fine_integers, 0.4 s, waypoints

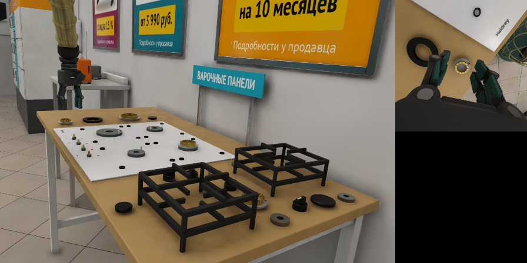R 651 305 92, 0 -1 -100, -99 -16 0, 56. Base. Camera 298 -1084 344, 59 77 -24, 81 -59 7
65129,30470,9193,23892,-20321,105,5614,0,0,0

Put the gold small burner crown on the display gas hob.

63531,33370,8393,23937,-20396,82,5614,0,0,1
